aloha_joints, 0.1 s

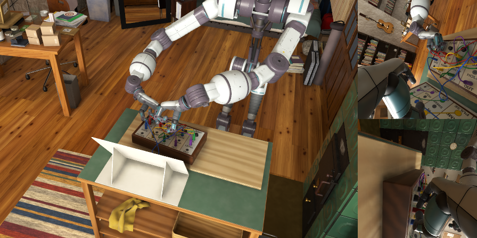R joints 29 52 -25 79 127 -53 -155, 721 -381 894, 84 31 -45, -32 95 7, 0, tips 22 44 133, 27 70 136, 9 56 78. L joints 86 -2 -70 40 99 -58 -94, 881 -233 1050, 46 -20 -87, 40 92 0, 35, tips 23 -20 140, 23 -96 141, 9 -54 93. Torso joints 554. Base. Camera 1870 211 2044, -71 -26 -66, -38 92 4
[1.495, -0.031, -1.228, 0.702, 1.732, -1.011, -1.645, 0.29, 0.023, -0.020, 0.140, 0.023, -0.096, 0.141, 0.009, -0.054, 0.093, 0.512, 0.900, -0.442, 1.376, 2.220, -0.925, -2.711, 0.00, 0.022, 0.044, 0.133, 0.027, 0.070, 0.136, 0.009, 0.056, 0.078, 0.554, 0.000, 0.000, 0.000]

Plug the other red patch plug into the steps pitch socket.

[1.500, -0.034, -1.227, 0.696, 1.733, -1.013, -1.648, 0.30, 0.022, -0.020, 0.140, 0.023, -0.096, 0.141, 0.009, -0.054, 0.093, 0.512, 0.890, -0.442, 1.363, 2.217, -0.928, -2.722, 0.00, 0.027, 0.064, 0.122, 0.032, 0.050, 0.123, 0.009, 0.056, 0.078, 0.553, 0.000, 0.000, 0.000]
